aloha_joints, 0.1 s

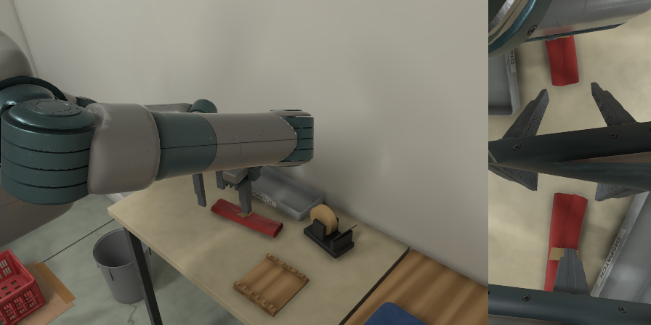R joints 69 7 -109 71 76 -64 -31, 600 10 32, 0 0 -100, 98 21 0, 0. L joints 40 22 -60 92 -135 96 157, 558 111 57, -1 -1 -100, -98 -21 1, 80. Torso joints 897. Base. Camera -64 -754 916, 54 61 -58, 72 -69 -6
[0.690, 0.387, -1.041, 1.612, -2.363, 1.667, 2.741, 0.62, 1.210, 0.124, -1.907, 1.242, 1.321, -1.110, -0.545, 0.00, 0.897, 0.000, 0.000, 0.000]

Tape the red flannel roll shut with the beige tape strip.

[0.689, 0.387, -1.041, 1.613, -2.363, 1.668, 2.742, 0.62, 1.213, 0.148, -1.917, 1.319, 1.292, -1.113, -0.484, 0.00, 0.897, 0.000, 0.000, 0.000]
